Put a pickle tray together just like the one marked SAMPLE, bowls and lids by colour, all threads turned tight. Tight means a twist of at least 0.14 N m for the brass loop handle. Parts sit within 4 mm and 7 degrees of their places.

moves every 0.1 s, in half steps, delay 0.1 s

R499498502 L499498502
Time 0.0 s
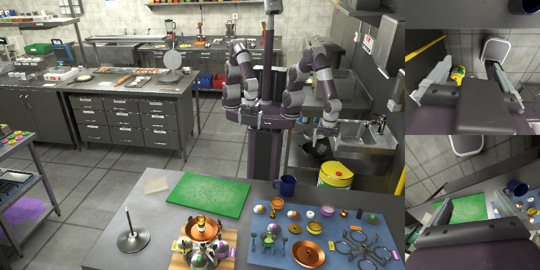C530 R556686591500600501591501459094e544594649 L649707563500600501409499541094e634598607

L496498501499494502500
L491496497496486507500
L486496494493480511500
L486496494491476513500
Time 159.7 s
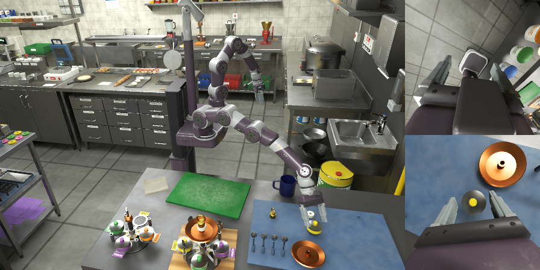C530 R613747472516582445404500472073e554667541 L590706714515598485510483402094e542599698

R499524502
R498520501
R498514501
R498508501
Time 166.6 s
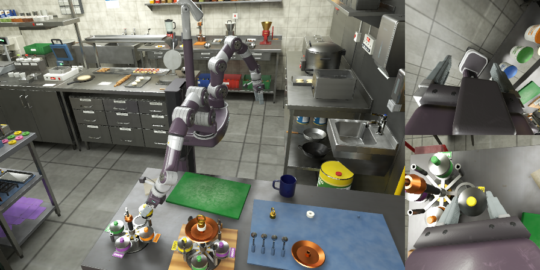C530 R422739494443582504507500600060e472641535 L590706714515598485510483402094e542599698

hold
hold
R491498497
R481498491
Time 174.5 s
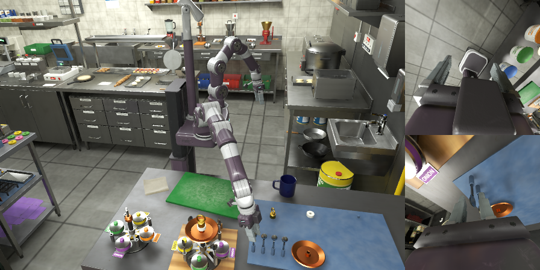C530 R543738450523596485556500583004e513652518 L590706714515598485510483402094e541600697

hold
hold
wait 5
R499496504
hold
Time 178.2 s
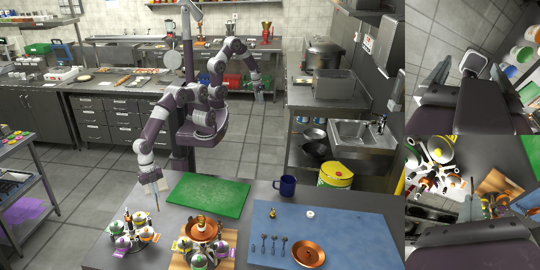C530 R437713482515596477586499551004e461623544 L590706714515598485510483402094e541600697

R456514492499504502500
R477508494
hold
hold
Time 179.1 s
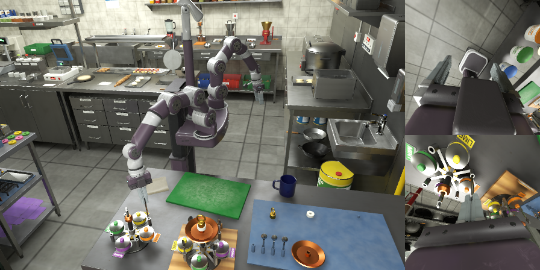C530 R429716480513596476587500549004e457626543 L590706714515598485510483402094e541600697

hold
R502498501
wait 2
R504502501
R506508500499500502500
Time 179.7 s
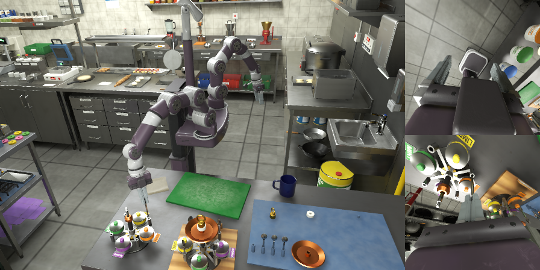C530 R429716480513596476587500549004e458626543 L590706714515598485510483402094e541600697

R506510500
R504506501
R502508501
R501512502
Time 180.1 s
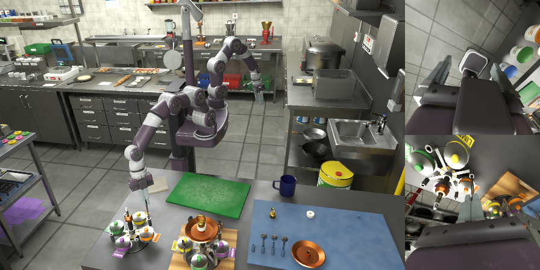C530 R430718480512596475587501549004e458627542 L590706714515598485510483402094e541600697

R500512500
R500510500
hold
hold
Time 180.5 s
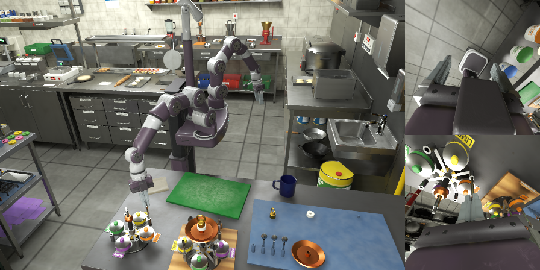C530 R430721480512596475587501549004e457629542 L590706714515598485510483402094e541600697

hold
hold
R501514502
R501530502
R502532501
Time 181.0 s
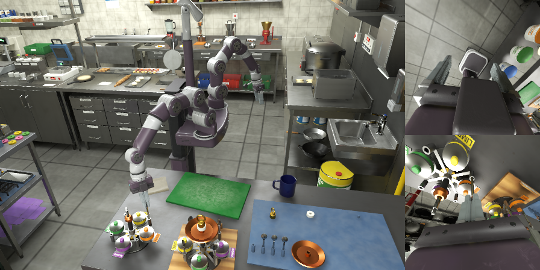C530 R430723480512596475587501549004e457630541 L590706714515598485510483402094e541600697

R502526501
R501518502
R501510502
R502506501
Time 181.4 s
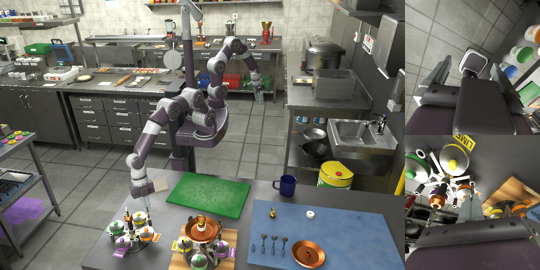C530 R430729480512596475587501549004e456633540 L590706714515598485510483402094e541600697

R502502501500500500511
hold
R500500500
hold
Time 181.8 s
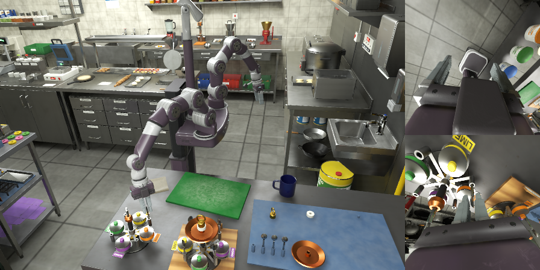C530 R430729480512596475587501549015e456633540 L590706714515598485510483402094e541600697

hold
hold
hold
R502498501
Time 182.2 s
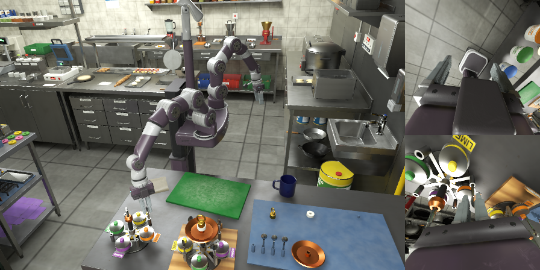C530 R430729480512596475587501549015e456634540 L590706714515598485510483402094e541600697

hold
R502498501
hold
hold
R499486504
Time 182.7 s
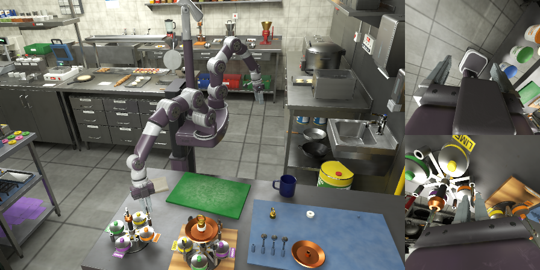C530 R430729480512596475587501549015e456633540 L590706714515598485510483402094e541600697

R500474508
R502460512
R510450512500498500540
R534444502500496500500
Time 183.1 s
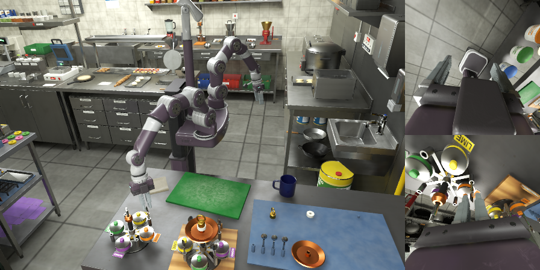C530 R430722482512596475587502549015e458628543 L590706714515598485510483402094e541600697

R563446494499492498500
R585452485499486498500
R596458480498482499500
R602464478498480499500
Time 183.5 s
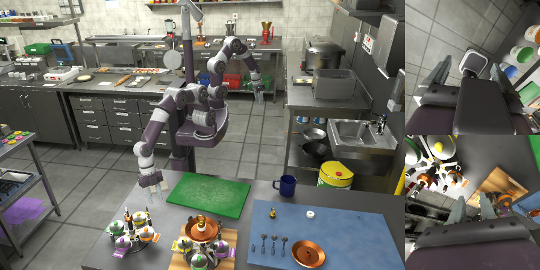C530 R446711479515596475582502556056e467620544 L590706714515598485510483402094e541600697

R604468477499478496500
R605474475498478494500
R605478473498480494500
R607480472497482497500e542500494 Le500498500
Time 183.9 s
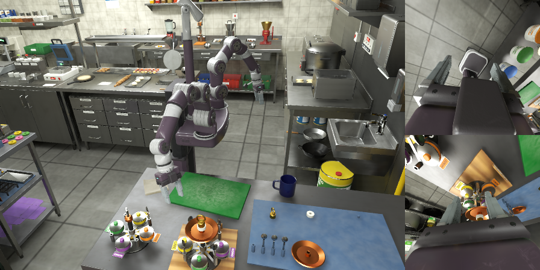C530 R468706473520595476573501568055e477616543 L590706714515598485510483402094e541600697

R607482472497482497500
R607486474498480494500
R607490472498482494500
R606494470496482495500
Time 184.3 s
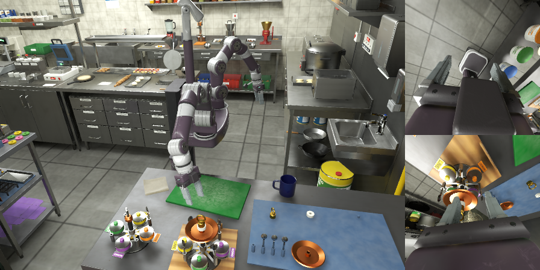C530 R491703467525594478564501577055e485617540 L590706714515598485510483402094e541600697

R606496470496482495500
R608500472498484494500
R608504472498484494500
R606508470496486495500
